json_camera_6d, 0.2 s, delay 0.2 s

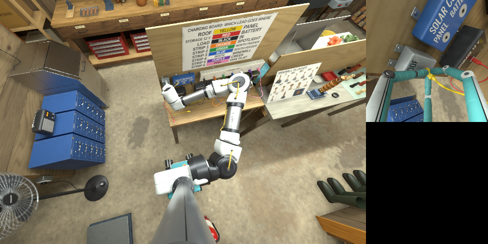R -127 -279 974, -18 -41 89, 17 88 44, 7, tips 0 -3 196, 9 9 198, -11 9 198. Base. Camera 1046, 0 -38 -93
{"arm": {"position": [-0.127, -0.279, 0.974], "rotation": [0.968, -0.233, 0.092, 0.171, 0.881, 0.441], "gripper": 0.007, "thumb": [0.000, -0.003, 0.196], "index": [0.009, 0.009, 0.198], "middle": [-0.011, 0.009, 0.198]}, "base": [0.000, 0.000, 0.000]}

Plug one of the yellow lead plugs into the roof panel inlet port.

{"arm": {"position": [-0.125, -0.279, 0.973], "rotation": [0.969, -0.230, 0.089, 0.167, 0.878, 0.448], "gripper": 0.013, "thumb": [0.000, -0.006, 0.196], "index": [0.012, 0.011, 0.198], "middle": [-0.013, 0.011, 0.198]}, "base": [0.000, 0.000, 0.000]}
